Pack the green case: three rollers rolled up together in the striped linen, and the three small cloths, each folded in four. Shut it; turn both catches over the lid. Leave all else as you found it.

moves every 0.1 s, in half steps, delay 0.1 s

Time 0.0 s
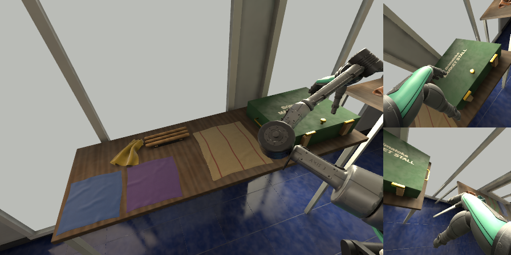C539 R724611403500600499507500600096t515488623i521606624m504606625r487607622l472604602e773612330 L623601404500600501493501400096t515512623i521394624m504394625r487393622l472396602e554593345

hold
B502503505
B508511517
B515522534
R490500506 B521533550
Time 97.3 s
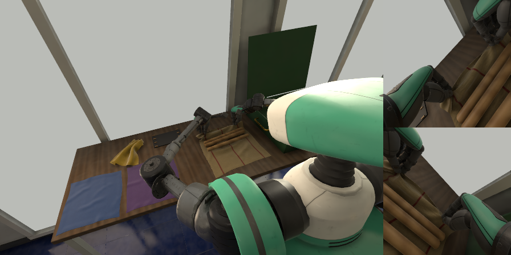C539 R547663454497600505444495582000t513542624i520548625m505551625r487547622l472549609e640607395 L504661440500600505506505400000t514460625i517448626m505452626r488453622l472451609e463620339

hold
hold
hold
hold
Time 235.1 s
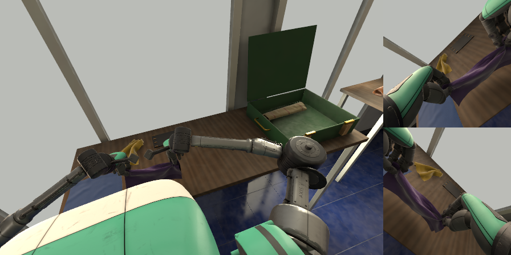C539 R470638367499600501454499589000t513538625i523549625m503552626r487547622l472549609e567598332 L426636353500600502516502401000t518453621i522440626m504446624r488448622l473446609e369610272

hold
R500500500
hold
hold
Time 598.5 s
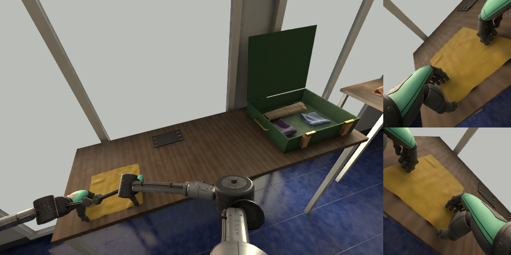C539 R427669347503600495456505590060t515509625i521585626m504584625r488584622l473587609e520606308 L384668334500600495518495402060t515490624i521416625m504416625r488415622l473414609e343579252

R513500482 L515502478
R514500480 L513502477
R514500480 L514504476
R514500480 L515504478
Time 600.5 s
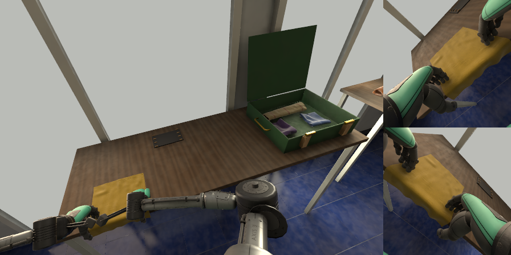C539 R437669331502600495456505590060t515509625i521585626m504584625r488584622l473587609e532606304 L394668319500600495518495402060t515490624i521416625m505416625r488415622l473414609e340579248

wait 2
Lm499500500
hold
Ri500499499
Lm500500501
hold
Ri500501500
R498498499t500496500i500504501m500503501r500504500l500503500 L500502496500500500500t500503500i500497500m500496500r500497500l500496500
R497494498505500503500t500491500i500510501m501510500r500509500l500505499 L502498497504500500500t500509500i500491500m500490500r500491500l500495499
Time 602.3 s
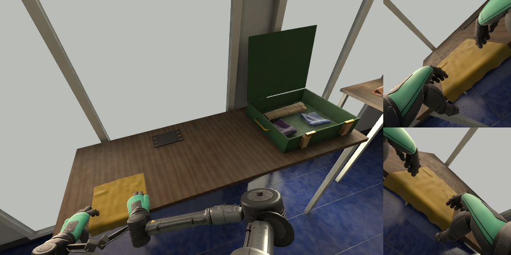C539 R436669329488596525458472586080t515500625i521594626m504595626r488594622l473593608e537610299 L396667317495596528517529406080t515501624i521406625m504406625r488405622l473407608e338588242

R503514490529500514500 L502512492531500506500
R502514492529500514500 L503514490531500506500
R502514492529500514500 L503514490531500506500
R502514492529500514500 L504514493531500506500
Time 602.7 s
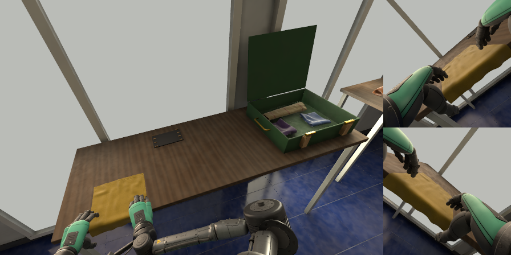C539 R436671328478587544461451578080t515500625i521594626m504595626r488594622l473593608e538615295 L396670316491587548516549414080t515501624i521406625m504406625r488405622l473407608e339595241

R502514492527500513500 L503512495531500506500
R503514495527500513500 L503514495529502505500
R502512497529500514500e488520489 L503514495529502505500e514546487
R500514496529500514500 L503514495532500505500
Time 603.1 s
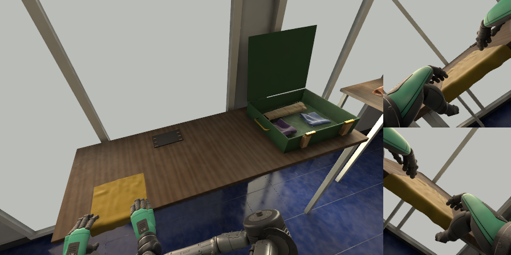C539 R436673327471575559467434567080t515500625i521594626m504595626r488594622l473593608e537620291 L397672316488575565513566426080t515501624i521406625m504406625r488405622l473407608e342603240

R499512497529500514500 L502514497532500505500
R500514500529500514500 L500512500531500506500
R500512504527500513500 L500512504529500505500
R497510510522500510500 L496510511523500504500
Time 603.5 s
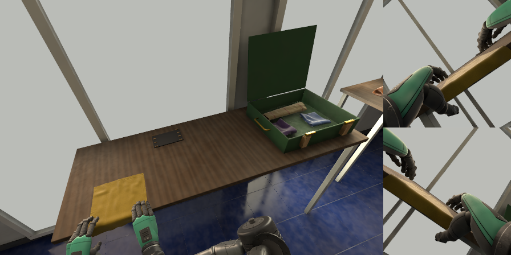C539 R436675327464559572474419553080t515500625i521594626m504595626r488594622l473593608e533625289 L397674316486559580510581442080t515501624i521406625m504406625r488405622l473407608e346611240

R494506519517500507500 L494506519517500503500
R491502525509500505500 L492502526511500502500
R491500527505500503500 L491500527506500501500
R492498526 L492498526e505496515
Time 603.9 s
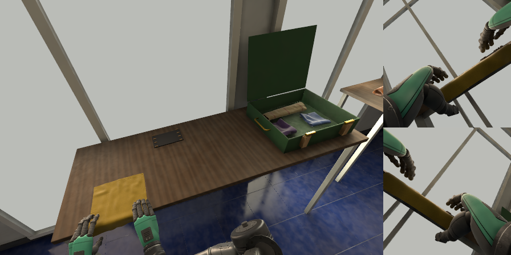C539 R434675332462551577477414546080t515500625i521594626m504595626r488594622l473593608e530626289 L395674321485551585509586450080t515501624i521406625m504406625r488405622l473407608e349613241

R494498522 L493498521502500501500
R496498516502502501500 L494500515
R496500511 L497500510
hold
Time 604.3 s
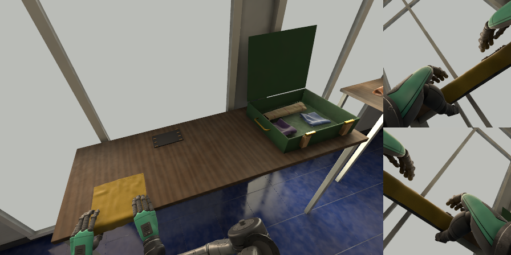C539 R433676335462550578478413545080t515500625i521594626m504595626r488594622l473593608e528627290 L394674325485550585509586450080t515501624i521406625m504406625r488405622l473407608e350613243

L499498502
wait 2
R500498500
R501496498 L500496500
R501492498 L501492498
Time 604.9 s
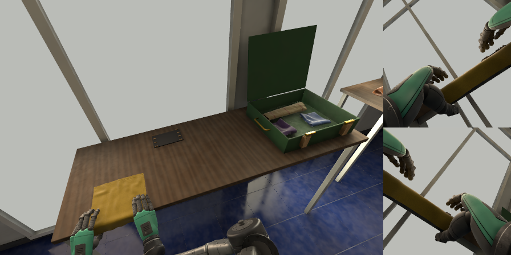C539 R433675336462550578478413545080t515500625i521594626m504595626r488594622l473593608e528627290 L394674325485550585509586450080t515501624i521406625m504406625r488405622l473407608e350613243

R502488497e505490507 L502488497
R502484497 L500486496
R503482495 L500484496
R501484494 L501484494
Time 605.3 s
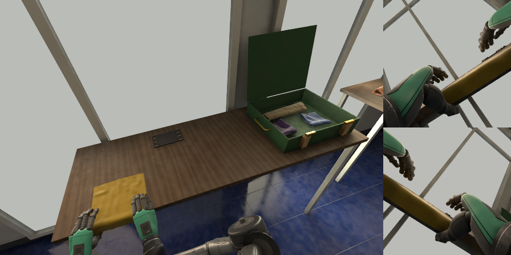C539 R433672335462550578478413545080t515500625i521594626m504595626r488594622l473593608e529625291 L394671324485550585509586450080t515501624i521406625m504406625r488405622l473407608e348611243

R502484492498500499500 L505484491
R502484492 L503484490498500499500
R502484492497498498500 L502484492497500498500
R502484492497498498500 L501484494496500500500
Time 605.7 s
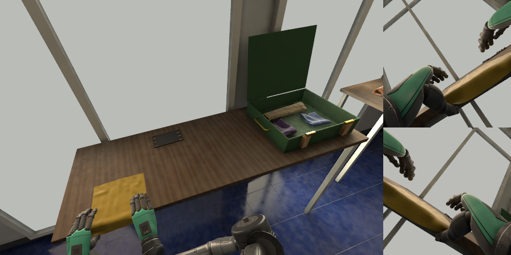C539 R434669333462551577477414546080t515500625i521594626m504595626r488594622l473593608e532624291 L395668322485552584509586449080t515501624i521406625m504406625r488405622l473407608e346610241

R501482494495500497500 L502482497494500499500
R500482496495500497500 L502482497494500499500
R500482500495500497500 L501482498494500499500
R500486500495500497500 L501486498494500499500e492484502
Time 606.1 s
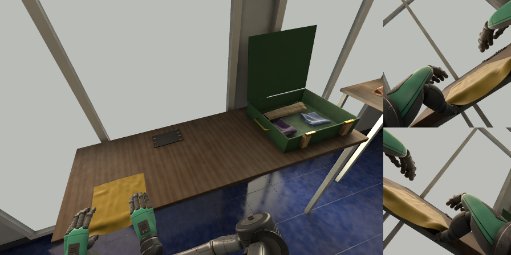C539 R434666332463555575475416549080t515500625i521594626m504595626r488594622l473593608e534622292 L395665322485555582510583446080t515501624i521406625m504406625r488405622l473407608e344607240

R500488500495500497500 L500488500
R501492498 L502492501496500500500
L500496500
L500496500500500500500
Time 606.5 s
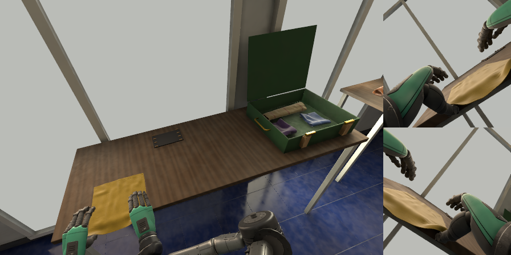C539 R434665332464557574474418551080t515500625i521594626m504595626r488594622l473593608e535621292 L395664322485558580510582443080t515501624i521406625m504406625r488405622l473407608e343605240

hold
hold
Rt500501500i500499500m500498500r500497500l500497501 L501500498t500497500i500503500m500503500r500502500l500504501
R501502498t500503500i500497500m500495500r500495500l500494502 L501502498t500495500i500505500m500505500r500504500l500506501
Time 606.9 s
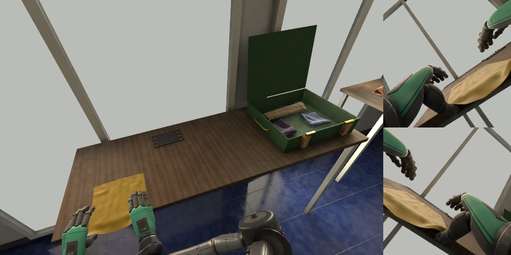C539 R434665332464557574474418551080t515500625i521594626m504595626r488594622l473593608e535621292 L395663321486557581510582444080t515501624i521406625m504406625r488405622l473407608e343605240

R502504497498500499500t500503500i500497500r500495500l500494501 L502502497498500499500t500495500i500505500m500505500r500504500l499505501
R502504497t500503500i500497500m500495500r500495500l499497500 L500504496t500495500i500505500m500505500r500504500l499501499
R502502497498500499500t500503500i500497500m500495500r500495500l499500499 L500504496497500501500t500495500i500505500m500505500r500504500l499498499
R501504494497500501500t500503500i500497500m500495500r500495500l499503498 L500504496t500495500i500505500m500505500r500504500l499497498
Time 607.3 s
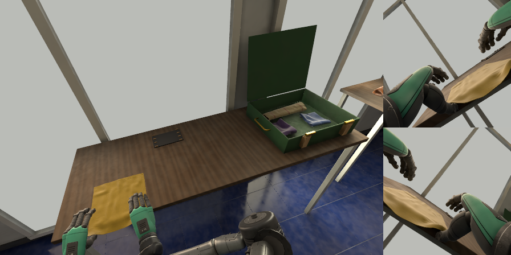C539 R434665332464558573474418552071t515503625i521591626m504589626r488588622l473583611e535621292 L395664321486558580511581443067t515495624i521413625m504412625r488410622l474417611e343605240

R501504494t500503500i500497500m500495500r500495500l499504498 L500502496498500499500t500496500i500505500m500505500r500505500l499497498
R503504495498500499500t500503500i500497500m500495500r500495500l499504498 L501504494498500499500t500496500i500505500m500505500r500505500l499497498
R503502495t500503500i500496500m500495500r500495500l499506498 L501504494t500495500i500505500m500505500r500505500l499492498
R503504495498500499500t500503500m500495500r500495500l499508498 L500504496497500501500i500505500m500505500r500505500
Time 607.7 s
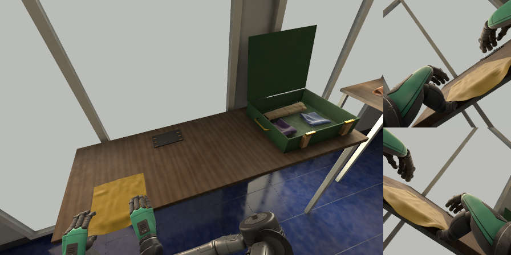C539 R435666331464559572474419553063t515507625i521587626m504582626r488581622l473583611e536621291 L396665320486559579510581442055t515490624i521419625m504419626r488417622l474417611e343605240

R500504496498500499500t500504500i500496500m500495500r500495500 L500504496t500496500i500505500m500505500r500505500
R500504496i500496500m500494500r500495500 L500504496498500499500t500496500i500505500m500505500r500505500
R501504494498500499500t500504500i500496500m500494500r500495500 L500504496498500499500t500496500i500505500m500505500r500505500
R503504495t500504500i500496500m500494500r500495500 L500504496t500496500i500505500m500505500r500505500
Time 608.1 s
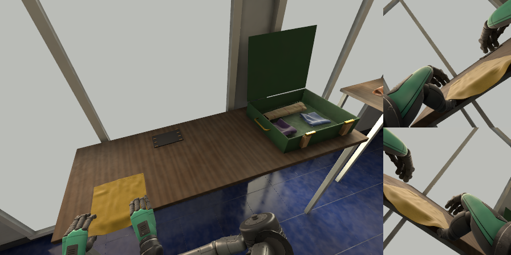C539 R435667329465560572473420554051t515511625i521581626m504574626r488574622l472590609e536622291 L396666319486560579511580441042t515484624i521426625m504426626r488424622l473410609e343606239

R503504495498500499500t500504500i500495500m500494500r500495500 L502504497498500499500t500496500i500505500m500505500r500505500
R502502497498500499500t500505500i500495500m500494500r500495500 L502504497498500499500t500496500i500505500m500505500r500506500
R502502497i500494500m500494500r500495500 L502502497t500496500i500505500m500505500r500506500
R502502497498500499500t500505500i500494500m500494500r500495500 L500502496497500501500t500496500i500505500m500505500r500506500
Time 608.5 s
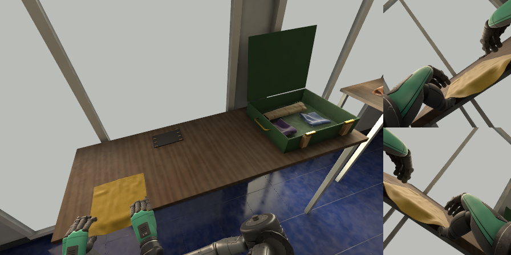C539 R435668329465561571473421555039t516516625i521575626m504566626r488568622l472590609e536622291 L396667318486561578511579440031t515479624i521433625m504432626r488431622l473410609e343606239

R501504494t499505500i500494500m500494500r500495500 L500504496t500496500i500505500m500506500r500506500
R501504494498500499500t499505500i500494500m500494500r500495500 L500504496t500496500i500505500m500506500r500506500
R503504495498500499500t500506500i500494500m500494500r500495500 L501504494498500499500t500496500i500505500m500506500r500506500
R502504497t500506500i500493500m500494500r499495500 L500502496t500495500i500505500m500506500r500506500
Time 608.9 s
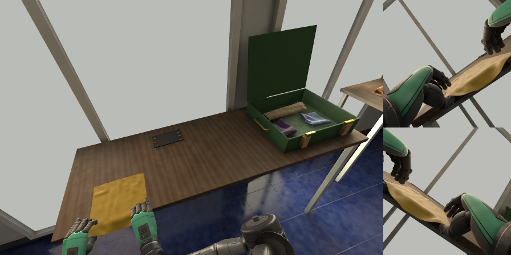C539 R436669328465562570472422556027t515521625i521568626m504560626r488562622l472590609e536622290 L396668317486562577511579439021t515475625i521438625m504439626r488437622l473410609e343606239

R502504497498500499500t500506500i500493500m500494500r499495500 L500502496498500499500t500495500i500505500m500506500r500506500
R503504495t500506499i500493499m500494499r500495500 L500504496497500501500t500495500i500505500m500506500r500506500
R503504495498500499500t500506499i500493499m500494499r500495500 L500504496t500496500i500506500m500506500r500506500
R503504495498500499500t500505500i500494500m500494500r500494500 L502504497498500499500t500495500i500506500m500506500r500506499
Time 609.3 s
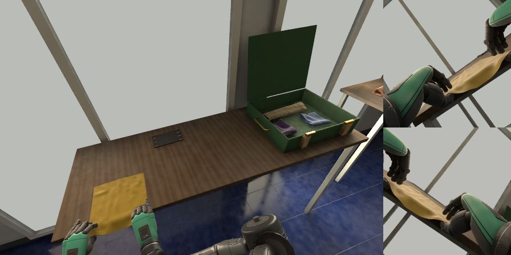C539 R436670327466563570472422556012t515529624i521559625m504552625r487556622l472590609e537622290 L396668316486563576511577438009t515469625i521444626m504446626r488445622l472410609e343606238

R502504497m500495500r500495500 L502502497498500499500t499495500i500506499m500506499r500506499
R502502497498500499500t500503500i500495500r500494500 L502502497t499495500i500506499r500505500
R502502497t500505500i500494500 Lt500495500i500504499
Rt500505500i500494499e497496505 L499502497t500494500
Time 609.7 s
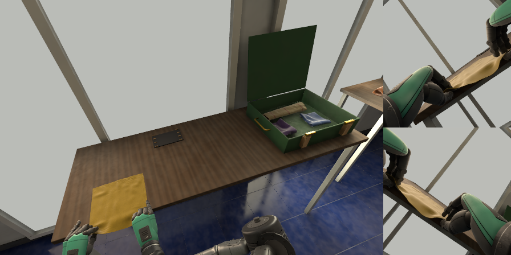C539 R437670326466564569471423557000t515534624i521552626m504546625r487548622l472590609e537622290 L396669316486564576511577437000t515465625i521451625m504452625r488452622l472410609e343607238

Rt500505500i500494499 Lt500493499
Rt500506500 L501500498t500491499
Rt500507500 Lt501486495i499507497m500503498
Rt500508498i499496499m500498499 Lt503476491i498513495m501507497l500501500
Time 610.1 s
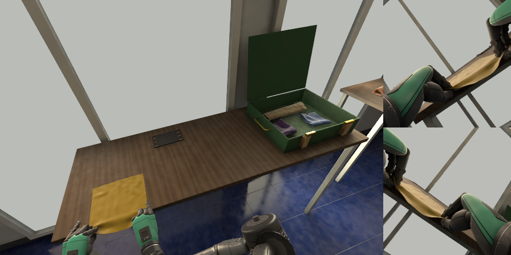C539 R437671326466564569471423557000t515536626i521549625m504547626r487547622l472590609e537622290 L396669315486564576511577437000t515462626i522450626m504451626r488453622l472410609e343607238

Rt502519493i499490496m501495497 Lt504469485i497518492m501509495
Rt503529487i498484493m501492496l501499500 Ll500501500
Rt504532485i497482492m501491495 Ll500502501
R500498500498500499500l500499500 L500498500498500499500
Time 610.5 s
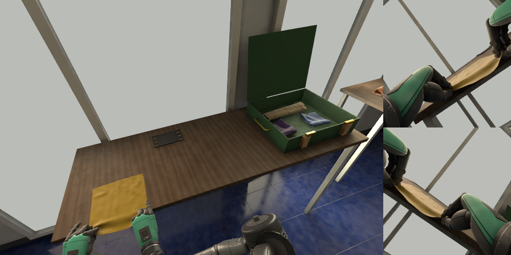C539 R437670326466564569471423557000t515539625i522549625m503546625r487547622l473589609e537622290 L396669315486564576511577437000t515460625i523452625m503452625r488453622l472411609e343607238

R499494502m502493496l500498501 L499494502t504470486m502509496
R497488505497500498500 L497488505496502500500l500499500
R497482510494498499500 L496480507493502500500
R498476512492498498500i496483492l500501500 L495476509491502499500e487472499
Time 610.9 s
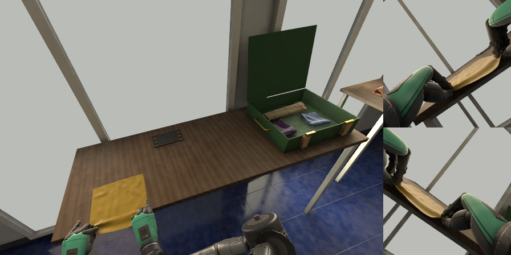C539 R436669327466566567470425559000t515539625i523549625m503546625r487547622l472588610e538620291 L396667316487566574511575434000t515460625i523452625m507452626r488453622l472412610e341604237

R499476513491498495500 L495476509490502497500
R498476512490498494500 L496476511489502498500
R497476514490498494500 L494476515488502498500
R496476516490498494500 L494476515488502498500
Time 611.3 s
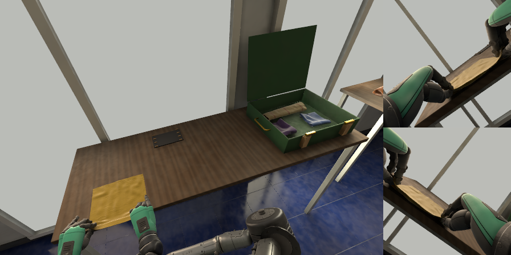C539 R436665329468571563467430563000t515540625i522549625m503546625r487547622l472588610e539618292 L395663318489571569511570430000t515460625i523452625m507452626r488453622l472412610e339600237

R496476516490498494500 L494476515488502498500
R496476516487498495500 L494476515487502499500
R496476516487498495500 L494478515487502499500
R497476514488498493500 L494478515488502498500
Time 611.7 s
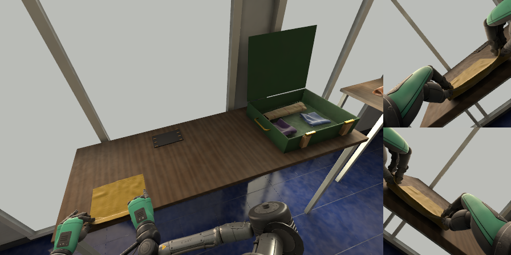C539 R435660332470578555463437569000t515540625i522550625m503546625r487547622l472588610e541613295 L394658321491578562511563423000t515460625i523452625m507451626r488453622l472412610e337594236

R497478514490498494500 L494480515488502498500
R498482512491498495500 L496482511489502498500
R498486511493498496500 L495486509493502500500
R499490506 L497490505496502500500
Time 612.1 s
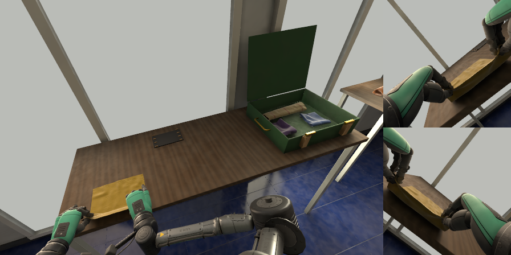C539 R434656335472582550460443572000t515540625i522550626m503546625r487547622l472588610e541610297 L393655323493582556510557418000t515460625i523452625m507451627r488453622l472412610e335590235

hold
R500498500498500499500
hold
hold
